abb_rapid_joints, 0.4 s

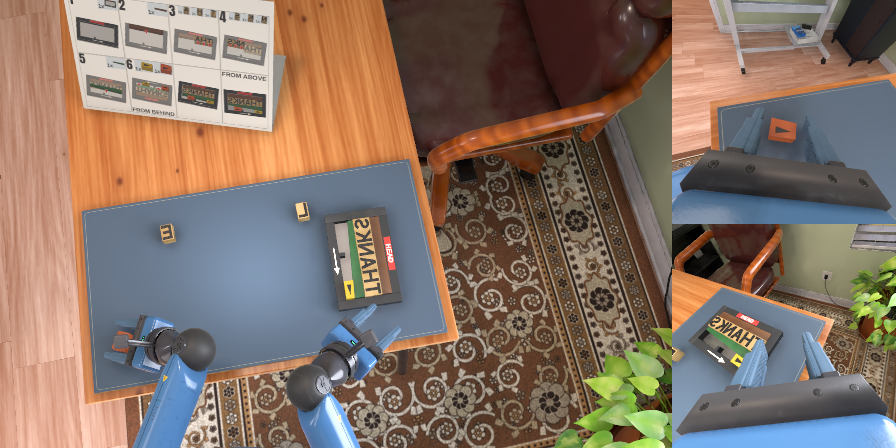R joints -31 -10 115 -51 -83 -115, 474 -179 852, 65 -51 -57, -62 -79 0, 50. L joints -14 -8 104 -53 -99 -91, 401 317 788, 10 78 -61, 99 -12 0, 54. Torso joints 623. Base. Camera 205 -118 2211, 32 3 -95, 10 -99 0
T_ROB_R: MoveAbsJ [-31.0,-9.7,115.2,-50.9,-82.7,-114.8], vmax, fine, tool0;
T_ROB_R: g_MoveTo 50.1;
T_ROB_L: MoveAbsJ [-13.8,-7.6,103.6,-52.7,-98.9,-90.7], vmax, fine, tool0;
T_ROB_L: g_MoveTo 54.0;
Set_torso [622.9];
Set_base [0.0,0.0,0.0];

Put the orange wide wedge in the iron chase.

T_ROB_L: g_MoveTo 31.0;
